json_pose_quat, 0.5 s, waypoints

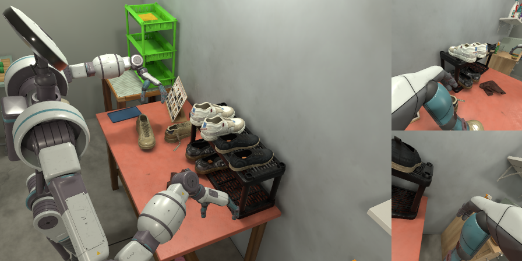R 567 -444 248, 15 -8 -99, 85 -50 17, 108, tips 22 -7 153, 30 122 154, 6 122 154. L 623 443 286, -27 -51 -82, -87 49 -1, 98, tips 22 1 153, 30 -117 155, 6 -117 155. Base. Camera -20 -1189 1399, 40 69 -61, 88 -46 7
{"right": {"position": [0.567, -0.444, 0.248], "rotation": [0.071, 0.864, 0.497, 0.045], "gripper": 0.108, "thumb": [0.022, -0.007, 0.153], "index": [0.030, 0.122, 0.154], "middle": [0.006, 0.122, 0.154]}, "left": {"position": [0.623, 0.443, 0.286], "rotation": [0.258, 0.482, -0.822, 0.158], "gripper": 0.098, "thumb": [0.022, 0.001, 0.153], "index": [0.030, -0.117, 0.155], "middle": [0.006, -0.117, 0.155]}, "base": [0.000, 0.000, 0.000]}

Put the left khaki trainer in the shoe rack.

{"right": {"rotation": [0.072, 0.864, 0.497, 0.044], "index": [0.030, 0.123, 0.154], "middle": [0.006, 0.123, 0.154]}, "left": {"position": [0.601, 0.571, 0.148], "rotation": [0.294, 0.588, -0.712, 0.245], "index": [0.030, -0.118, 0.155]}}
